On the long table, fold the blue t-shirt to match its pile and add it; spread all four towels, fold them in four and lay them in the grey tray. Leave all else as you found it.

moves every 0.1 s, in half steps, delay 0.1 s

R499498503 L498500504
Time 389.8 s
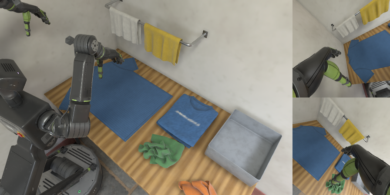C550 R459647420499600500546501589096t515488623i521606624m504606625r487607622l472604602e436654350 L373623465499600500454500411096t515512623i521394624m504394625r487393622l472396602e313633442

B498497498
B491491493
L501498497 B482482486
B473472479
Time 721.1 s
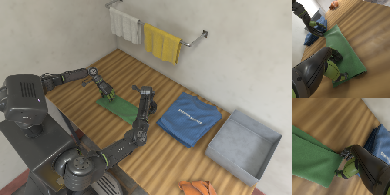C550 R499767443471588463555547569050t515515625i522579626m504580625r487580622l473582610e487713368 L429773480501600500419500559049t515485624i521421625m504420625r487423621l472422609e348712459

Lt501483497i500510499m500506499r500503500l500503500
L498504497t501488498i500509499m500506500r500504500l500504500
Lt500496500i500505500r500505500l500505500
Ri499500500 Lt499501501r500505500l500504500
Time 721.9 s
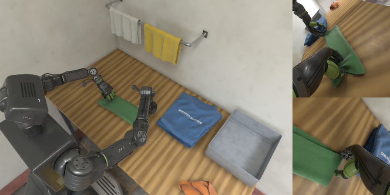C550 R499768443471588463555547569050t515514625i521579626m504580625r487580622l473582610e487713368 L429774480501600500419501559029t515472623i521429625m504427625r488431621l472429609e348712459

Lt499509502r500495500l500495500
Lt500508501i500497500m499498501
Lt500507500i500497500
Li500497500
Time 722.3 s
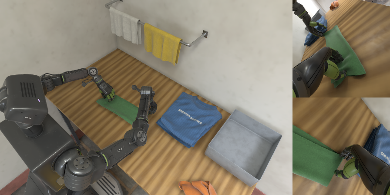C550 R499767443471588463555547569050t515514625i521579626m504580625r487580622l473582610e487713368 L429774480501600500419501559037t515479624i521428625m504427625r487426621l472424609e348712459

L498504497t501501500i500499500m500499500r500504500l500504500
Lt501493500i500503500m500501500r500507500l500507500
Lt501486498i500506499m500503499r500506500
Lt502480496i500509498m500505499
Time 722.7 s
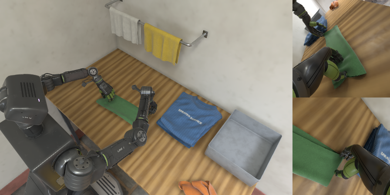C550 R499768443471588463555547569050t515514625i521579626m504580625r487580622l473582610e487713368 L429774480501600500419500559036t515479624i521428625m504427625r487431622l472429609e348712459

Lt502480495i500510498m500506499
L497504499i500509498m500505499r500502500l500501500
L497504499t501490497i500508498m500505499r500503500l500503500
Ri500501499 Lt500494499i500507499r500503500l500504500
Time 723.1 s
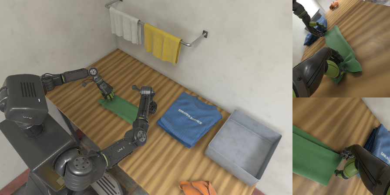C550 R499767443471588463555547569050t515514625i521579626m504580625r487580622l473582610e487713368 L429774480501600500419501559012t516461621i521435624m504432624r488434621l472431609e348712459

Lt501492498i500507499m500504500r500502500
L496504498t501490496i499509498m500505499r500502500
L496506498t501486494i499511497m500506499r500502500l500502500
Lt502485494i499512497m500506499r500502500l500502500
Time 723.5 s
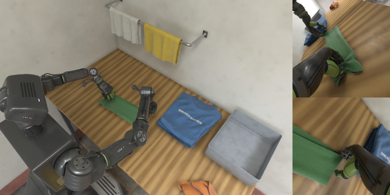C550 R499767443471588463555547569050t515514625i521580625m504580625r487580622l473582610e487713368 L429774480501600500419501559008t516459621i520437624m504435624r488438621l472436609e348712459

Ri500500501 Lt502482492i500513496m501507499
L497504499t503477489i500516495m501508498r500502501l500502500
Lt503476488i500517494m501509497l500502500
Lt503476488i499518494m500509497r500502500l500502500
L494506499t503476487m500510497r500502500l500502500
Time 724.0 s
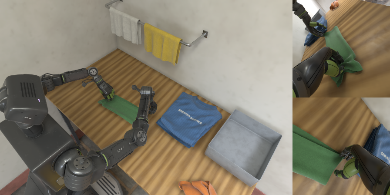C550 R499767443471588463555547569050t515514625i521579626m504580625r487580622l473582610e487713368 L429774480501600500419501559005t516458621i521438624m504437624r488441621l472438609e349712459

Lt503475487i499518493
Li499519493m500510497r500502500l501502500
Rm501499500
Lt503474486m501510496l500502500
L496506501i500520493m501511496r500501500
L496504501
Lr500502500
L494506499t503473485i499520492l500501500
Lm500511496
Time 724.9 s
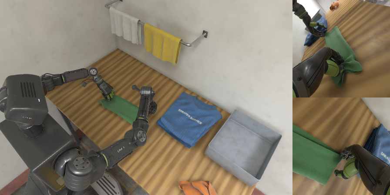C550 R499767443471588463555547569050t515514625i521579626m504579625r487580622l473582610e487713368 L429773480501600500419501559004t517458622i522439625m504438625r488443622l472442609e349712459

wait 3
Rt500498500i499503500m500498499 Lt503472485r500501500
Rt500492501i498510501m500485492r501491497l500497500 Li498520492
Rt500483500i496519500m500473477r501470483l503478496
Rt500478499i494522499m502467462r502462463l506459478 Lm501511496l500501500
Rt500481497i495517497m502479459r503472451l506462460 Lr500501500
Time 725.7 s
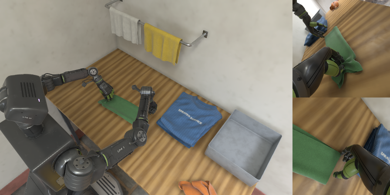C550 R499768443471588463555547569061t515499625i518597626m505552603r488551604l476559604e487713368 L429773480501600500419501559004t517458622i522439625m504439625r488444622l472442609e348712459

Rt500489498r502489462l503480457
Rm500499488l501497473
Rm500500496r500500495l501501491
Rr500500499l501500498
